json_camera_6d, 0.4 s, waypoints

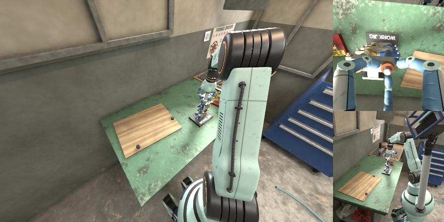R 256 -75 749, 1 68 73, -98 16 -14, 40, tips 0 -28 133, 24 14 133, -24 14 132. Base. Head -37 47. Camera 709, 0 -69 -73
{"arm": {"position": [0.256, -0.075, 0.749], "rotation": [0.215, 0.712, -0.668, -0.977, 0.161, -0.143], "gripper": 0.040, "thumb": [0.000, -0.028, 0.133], "index": [0.024, 0.014, 0.133], "middle": [-0.024, 0.014, 0.132]}, "base": [0.000, 0.000, 0.000], "head": [-0.652, 0.815]}

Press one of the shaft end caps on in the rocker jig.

{"arm": {"position": [0.222, -0.103, 0.720], "rotation": [0.198, 0.716, -0.670, -0.980, 0.149, -0.130], "gripper": 0.040, "thumb": [0.000, -0.028, 0.133], "index": [0.025, 0.014, 0.133], "middle": [-0.024, 0.014, 0.133]}, "base": [0.000, 0.000, 0.000], "head": [-0.651, 0.815]}
